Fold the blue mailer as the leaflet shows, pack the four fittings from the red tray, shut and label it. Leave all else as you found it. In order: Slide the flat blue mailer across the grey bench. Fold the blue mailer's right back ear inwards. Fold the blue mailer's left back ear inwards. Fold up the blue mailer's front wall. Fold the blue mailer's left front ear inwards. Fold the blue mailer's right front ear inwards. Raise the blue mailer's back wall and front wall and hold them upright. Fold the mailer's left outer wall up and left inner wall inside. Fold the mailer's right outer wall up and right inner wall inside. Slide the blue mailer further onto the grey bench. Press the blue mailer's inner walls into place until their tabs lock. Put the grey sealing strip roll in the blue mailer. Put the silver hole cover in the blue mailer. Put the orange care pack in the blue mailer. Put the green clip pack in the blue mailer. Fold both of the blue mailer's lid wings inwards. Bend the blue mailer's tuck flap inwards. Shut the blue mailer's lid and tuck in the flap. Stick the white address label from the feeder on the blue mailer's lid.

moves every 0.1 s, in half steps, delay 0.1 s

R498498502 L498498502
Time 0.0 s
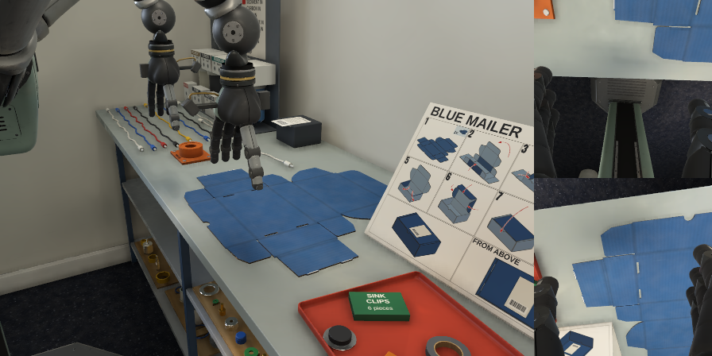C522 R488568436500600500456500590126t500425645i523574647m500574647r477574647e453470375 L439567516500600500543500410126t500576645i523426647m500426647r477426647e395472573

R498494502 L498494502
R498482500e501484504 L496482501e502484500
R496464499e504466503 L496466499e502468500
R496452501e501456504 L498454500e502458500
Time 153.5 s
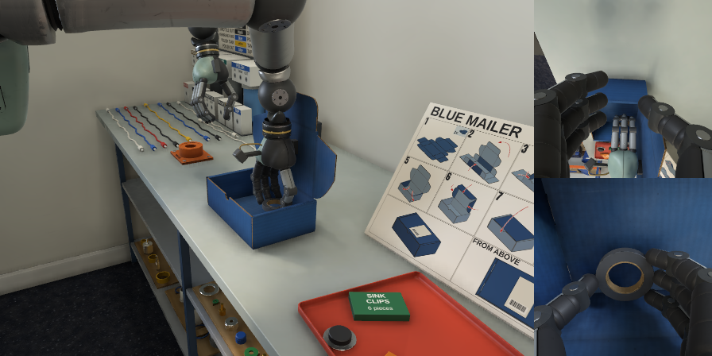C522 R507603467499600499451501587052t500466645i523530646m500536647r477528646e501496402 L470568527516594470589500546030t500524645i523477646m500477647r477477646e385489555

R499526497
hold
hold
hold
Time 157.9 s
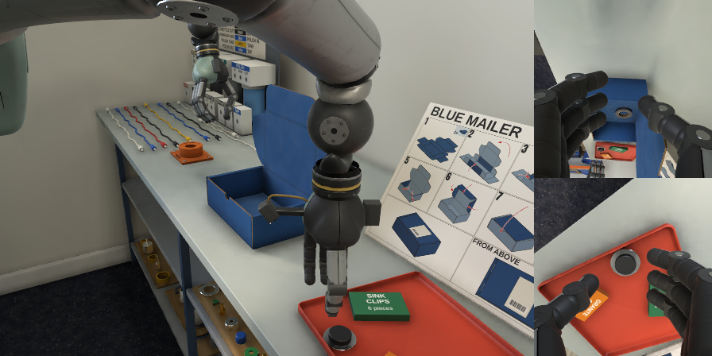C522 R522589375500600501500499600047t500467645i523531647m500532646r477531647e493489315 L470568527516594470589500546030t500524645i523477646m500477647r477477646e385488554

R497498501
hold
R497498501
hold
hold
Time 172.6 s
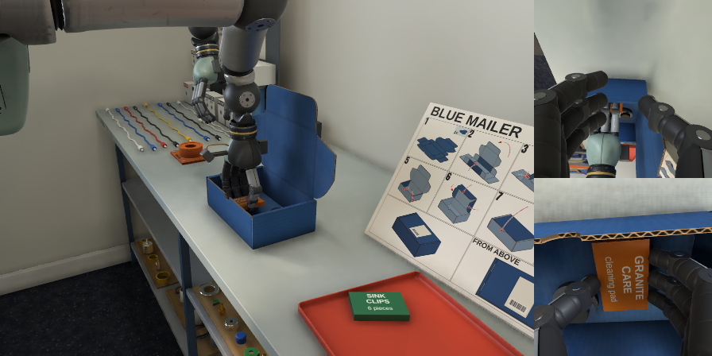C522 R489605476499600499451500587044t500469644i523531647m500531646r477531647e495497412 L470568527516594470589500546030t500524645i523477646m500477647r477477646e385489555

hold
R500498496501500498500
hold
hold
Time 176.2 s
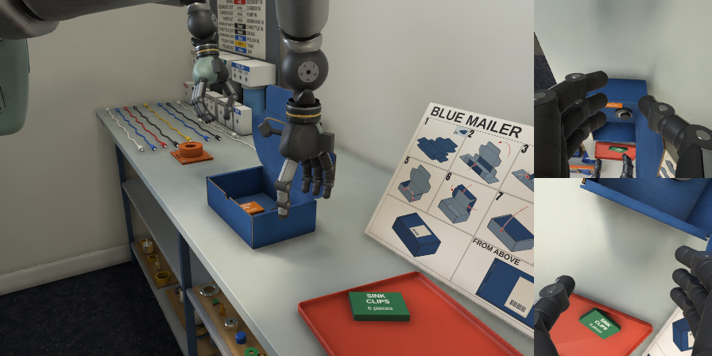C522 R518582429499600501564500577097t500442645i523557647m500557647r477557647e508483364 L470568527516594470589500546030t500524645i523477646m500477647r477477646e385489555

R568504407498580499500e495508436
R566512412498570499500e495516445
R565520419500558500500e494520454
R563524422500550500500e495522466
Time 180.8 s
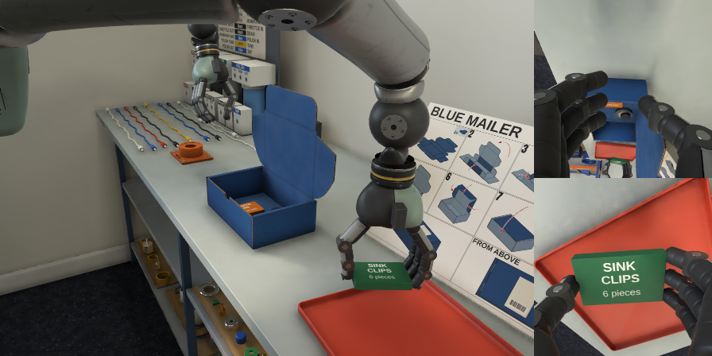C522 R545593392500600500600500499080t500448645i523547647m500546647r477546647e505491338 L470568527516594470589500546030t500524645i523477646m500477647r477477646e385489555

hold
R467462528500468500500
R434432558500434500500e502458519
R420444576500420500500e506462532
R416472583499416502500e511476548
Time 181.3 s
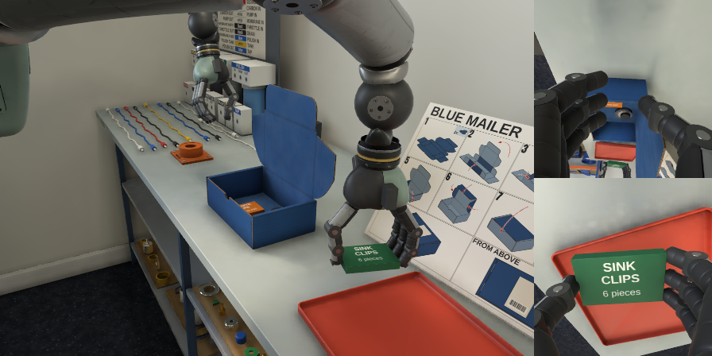C522 R538586398500600500597500524080t500448645i523547647m500546647r477546647e504486339 L471568527516594470589500546030t500524645i523477646m500477647r477477646e385489555

R415486586499412502500e512480563
R417490586499412502500e511480574
R421492587499414502500e510484580
R422492595502414501500e506484593
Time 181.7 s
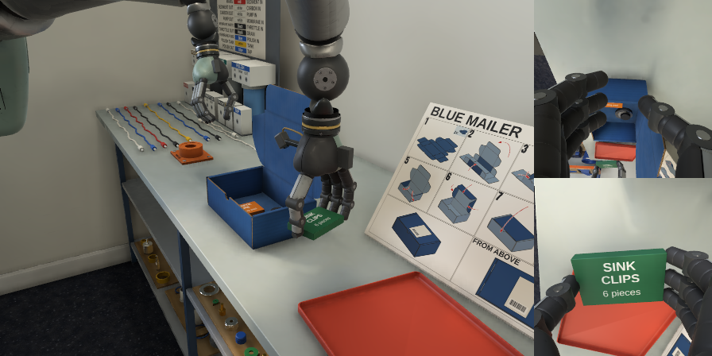C522 R520582416500600500562500578080t500448645i523547647m500546647r477546647e507481351 L470568527516594470589500546030t500524645i523477646m500477647r477477646e385489555

R427494602502416501500
R437496609499420502500
R442498612499422502500
R442500612502424501500e476494620
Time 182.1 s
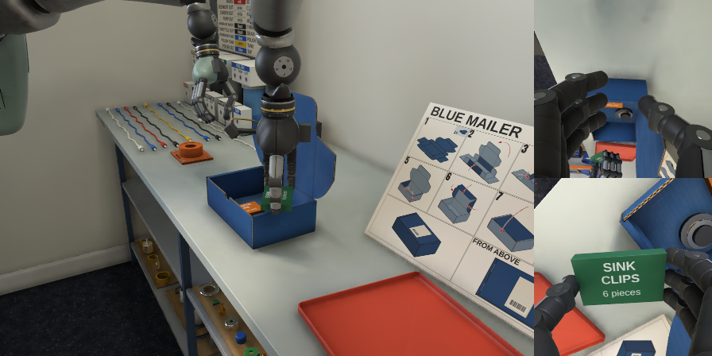C522 R505581439500600499502501600080t500448645i523547647m500546647r477546647e507478373 L470568527516594470589500546030t500524645i523477646m500477647r477477646e385489555

R443502606502440501500e470496610
R447506598502458501500e466508604
R456526581502474501500e467522589
R465548563503486499500
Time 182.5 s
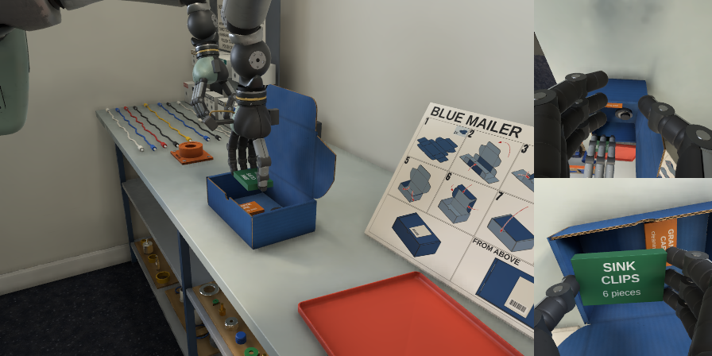C522 R492582463499600499457501590080t500448645i523547647m500546647r477546647e500478398 L470568527516594470589500546030t500524645i523477646m500477647r477477646e385488555

R479574536503494499500
R492588512
R498578499
R500554496
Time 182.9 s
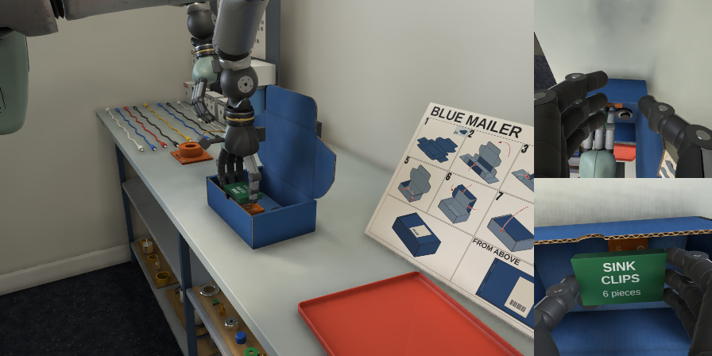C522 R487597473499600500451500587080t500448645i523547647m500546647r477546647e496488410 L470568527516594470589500546030t500524645i523477646m500477647r477477646e385488554

R500526496
hold
hold
hold
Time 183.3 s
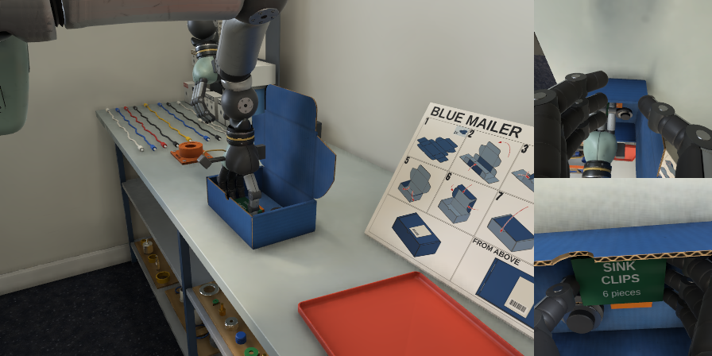C522 R487605473500600500451500587080t500448645i523547647m500546647r477546647e496494411 L470568527516594470589500546030t500524645i523477646m500477647r477477646e385488555

hold
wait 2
R500498496
hold
hold
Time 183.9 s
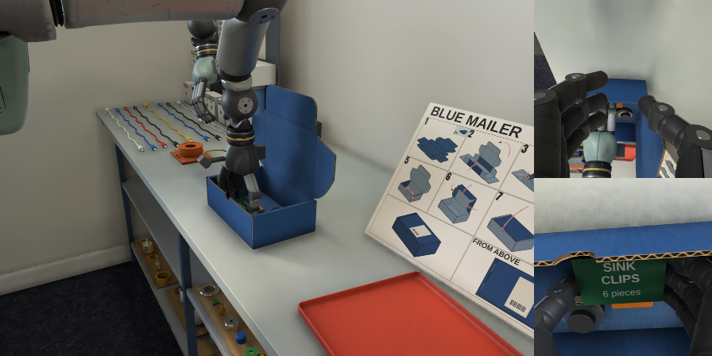C522 R488605473500600500451500587080t500448645i523547647m500546647r477546647e496494411 L470568527516594470589500546030t500524645i523477646m500477647r477477646e385488555

hold
Rt500505500i500497500m500497500r500498500
Rt500501500i500500501m500500501r500500501
Rt500499500i500501500m500501500r500501500
hold
Rt500499500i500501500m500501500r500501500
Rt500499500r500502500
Rt500496500i500504500m500504500r500504500
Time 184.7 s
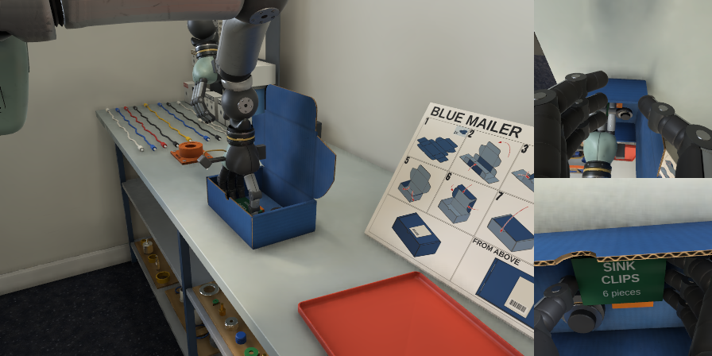C522 R488605473500600500451500587084t500446645i523549647m500548647r477548647e496494410 L470568527516594470589500546030t500524645i523477646m500477647r477477646e385488555

Rt500496500
Rt500498500
Rt500501500
R499474497r500501500
R499432497m500501500e501456494
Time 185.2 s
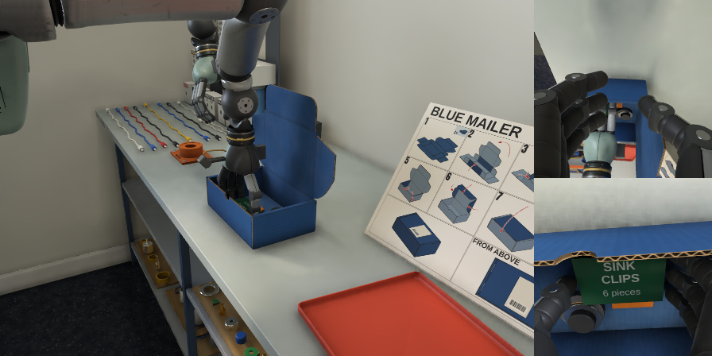C522 R488605473500600500451500587090t500444645i523552647m500552647r477551647e496494410 L470568527516594470589500546030t500524645i523477646m500477647r477477646e385488555

R506410489500498500500t500506500i500497500m500498500r500498500e504438484
R518416473498494499500t500509500i500494500m500494500r500494500e508444471
R533434454498490499500t500512500i500490500m500491500r500491500e515452454
R549450435499486502500t500510500i500489500m500489500r500489500e522460437
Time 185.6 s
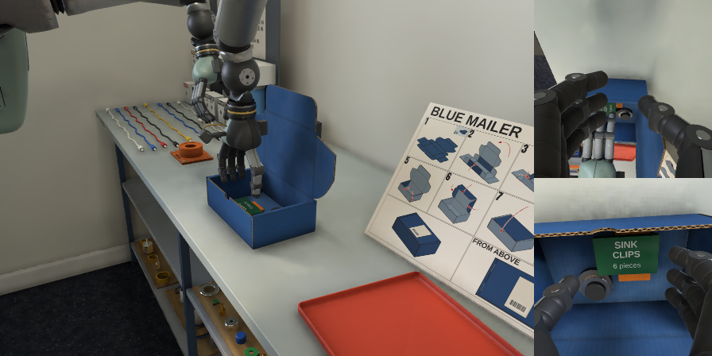C522 R490589470500600500449500586084t500449645i523550647m500550647r477550647e498482406 L470569527516594470589500546030t500524645i523477646m500477647r477477646e385488555

R557460424501482503500t500507500i500488500m500489500r500489500e523466424
R557466421502476501500t500505500i500488500m500489500r500489500e520466418
R549468426507464499500t500505500i500488500m500488500r500489500
R544474433512448499500t500507500i500488500m500488500r500488500
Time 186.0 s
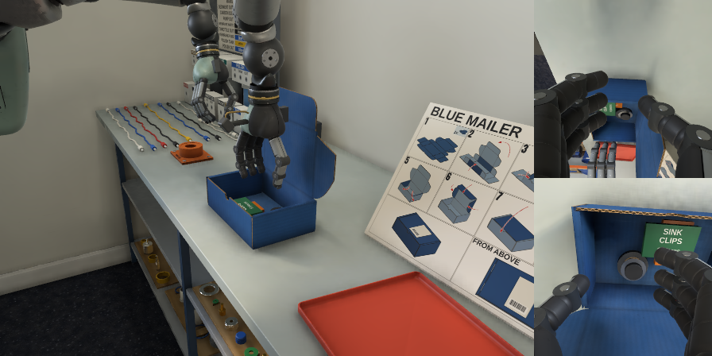C522 R501579455500600501437499578062t500458645i523536647m500537647r477537647e503473389 L470569527516594470589500546030t500524645i523477646m500477647r477477646e385489554

R540478435515438501500t500509500i500488500m500488500r500488500
R540478435517434502500t500511500i500494500m500494500r500494500
R540478435518436500500t500512500i500495500m500494500r500494500
R542478436518436500500t500506500i500499500m500498500r500498500e498508409
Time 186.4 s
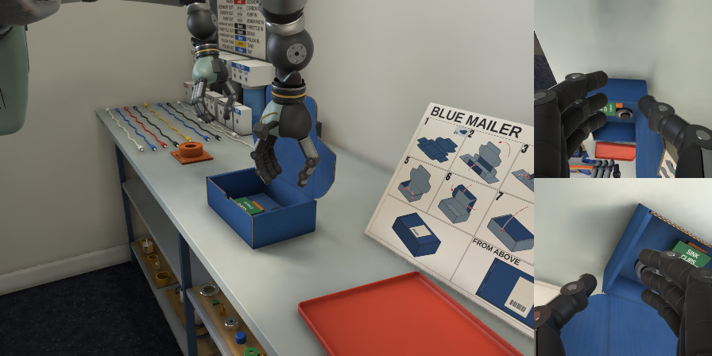C522 R510574441496599512410492543041t500466645i523523647m500524647r477525647e505469367 L470568527516594470589500546030t500524645i523477646m500477647r477477646e385489555

R540480440516436499500t500507498i500494498m500493498r500493498e498522418
R537482450516440499500t500502500i500499500m500499500r500498500e496522437
R535484467514448498500t500504500r500499500
R531488484512458495500t500507498i500498499m500498499r500497499
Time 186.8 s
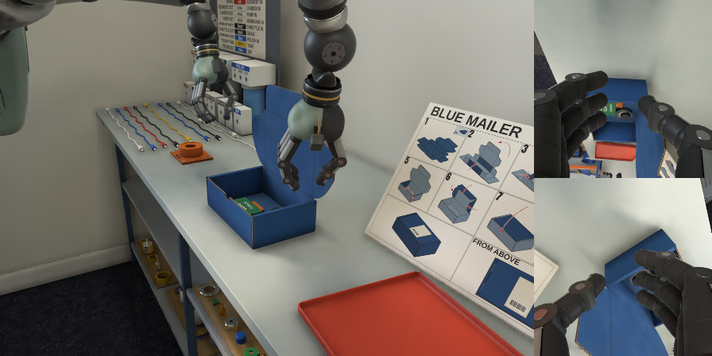C522 R519570429489597522401489495028t500474644i523519646m500520646r477520646e504472347 L470568527516594470589500546030t500524645i523477646m500477647r477477646e385489555

R527488496510464494500t500516495i500492498m500492498r500492498
R525488499510468494500t500501500i500501500m500501500r500501500e504512502
R527490500510468494500e505516503
R528492499510470494500t500494503
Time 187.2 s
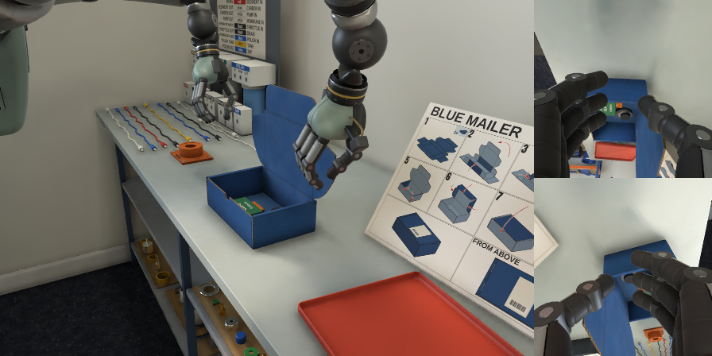C522 R526567427485595527406495466015t500483642i523516645m500516645r477516646e503472345 L470568527516594470589500546030t500524645i523477646m500477647r477477646e385489555

R526492507509478496500
R523494516504490497500
R522494523
R520494526500500500500
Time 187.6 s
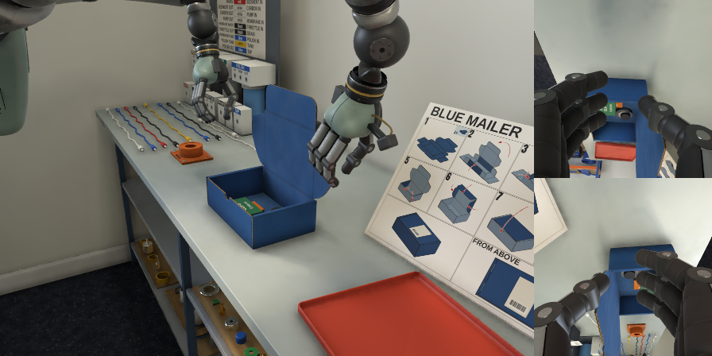C522 R532566429484594530413500451026t500477645i523521646m500521646r477520646e504473348 L470568527516594470589500546030t500524645i523477646m500477647r477477646e385489555

R515496519
hold
R500498500
hold
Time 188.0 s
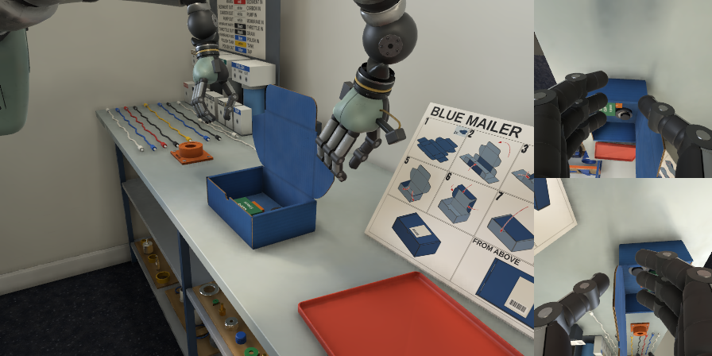C522 R536565433483594529413500450026t500477645i523521646m500521647r477520646e505473353 L470569527516594470589500546030t500524645i523477646m500477647r477477646e385489555

hold
hold
hold
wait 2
R490502528t500501500i500499500m500499500r500499500 L545494487500498500500t500497500i500503500m500503500r500503500
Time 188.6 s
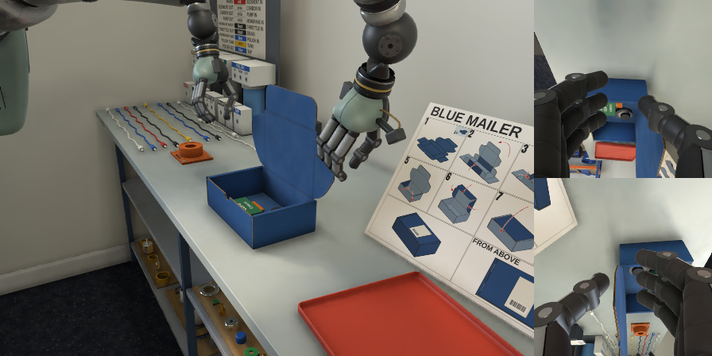C522 R536565433483594530413500451026t500477645i523521646m500521647r477520646e505473353 L470568527516594470589500546030t500524645i523477646m500477647r477477646e385489555

R482506561500502500500 L589490476500496500500i500501500m500502500r500501500
R477506567 L598492467t500489497i500505499m500506499r500505499
R474502554t500502500m500499500r500499500 L581494461500498500500t500499500i500502500m500501500r500502500
R479496532t500505500i500496500m500495500r500496500 L557494446t500495498i500503499m500503499r500503499e562494471
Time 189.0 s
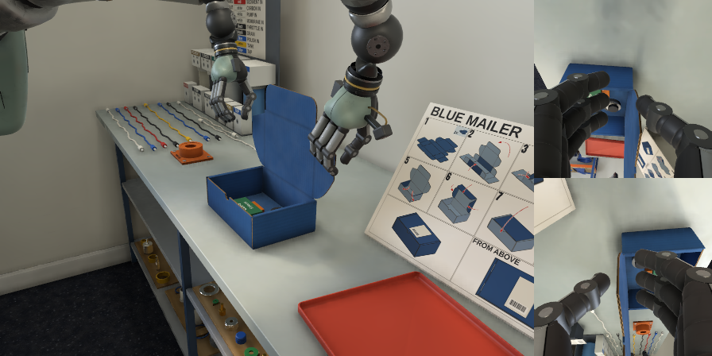C522 R533567443483594529413500451025t500478645i523520646m500520646r477520646e506474360 L485567523516594470588501547024t500521644i523479646m500480647r477478646e400488550

Rt500505500r500495500 L535494441t500504502i500500501m500499501r500500501
Rt500505500i500496500m500495500 L516496461t500503501m500499500
Rt500505500i500496500m500495500r500495500 Li500499501
Rt500505500i500496500m500495500r500495500
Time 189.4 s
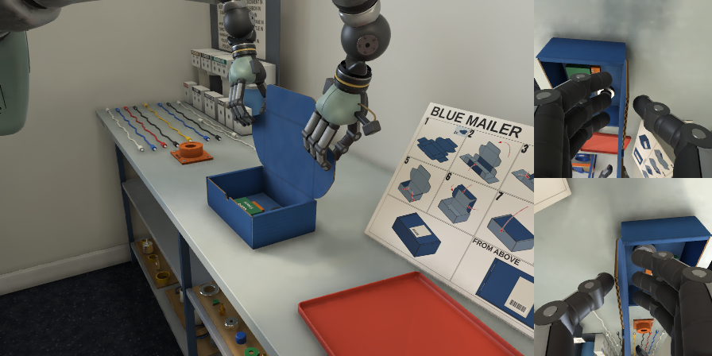C522 R531566447484594530413500451016t500482645i523516646m500516646r477516646e506474363 L495567513516594470588500548022t500520644i523480646m500481647r477480647e409487545

Rt500505500i500496500m500495500r500495500 Lt500499500i500502500m500502500r500502500
Rt500505500i500496500m500495500r500495500 Lt500496500i500505500m500504500r500506500
Rt500505500i500496500m500495500r500495500 Li500505500m500504500
Rt500505500i500496500m500495500r500495500 Lt500496500i500505500m500504500r500506500
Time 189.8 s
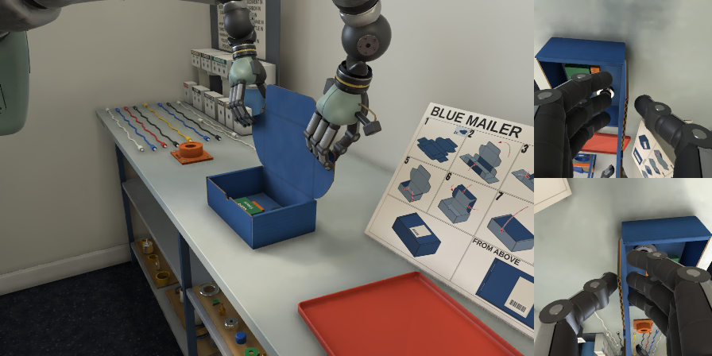C522 R531566448484594530413500451005t500488645i523512646m500510647r477510647e506475363 L495567513516594470588500548021t500520645i523482647m500482646r477482647e409487545

Rt500503500i500496500m500495500r500495500 Lt500496500i500505500m500504500r500506500
Rt500500499i500496501m500499500r500499500 Lt500496500i500505500m500504500r500506500
Rt500500499i500495500m500500499 L498498499t500496500i500505500m500504500r500506500
Rt500508497i500498499m500495498r500496498 Lt500496500i500506499m500505500r500506499
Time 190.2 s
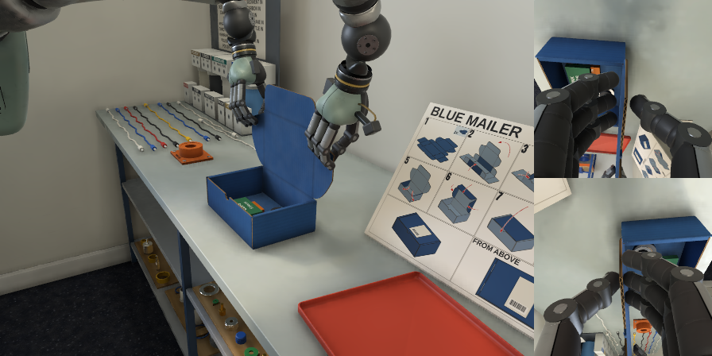C522 R531566447484594530413500451000t500489646i523508647m500507647r477507647e506475363 L495567513516594470588500548012t500516645i523488647m500486646r477489647e409487545

Rt500519491i500494496m500490496r500490496 Lt500496500i500506499r500506499
Rt500528484i500489494m500485493r500485493 Lt500496500i500505500m500505500r500504500
Rt500528483i500487493m500483492r500484492 Lt500501500m500505500r500501500
Ri500488494 Lt500501500i500499500m500505500r500499500
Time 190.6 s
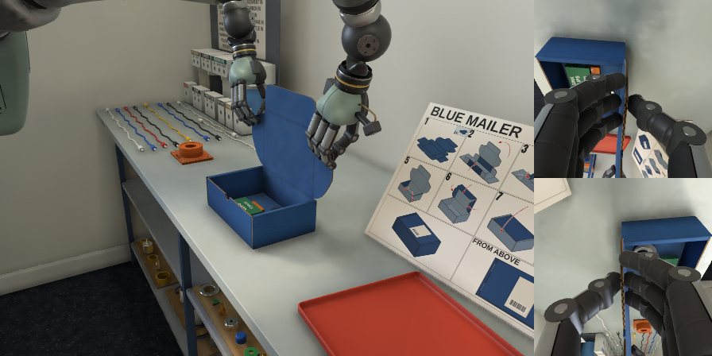C522 R531566447484594530413500451000t500492645i523505646m500507647r477506647e506475363 L495567513516594470588500548003t500512645i523494646m500491646r477494647e409487545

Rt500524485i500490495m500484492r500486493 Lt500490496i500504498m500504498r500506497
Rt500519490i500494497m500487494r500489495 Lt500478489i500509495m500508495r500512494
Lt500472483i500514493m500512493r500516492
Lt500474485i500514493
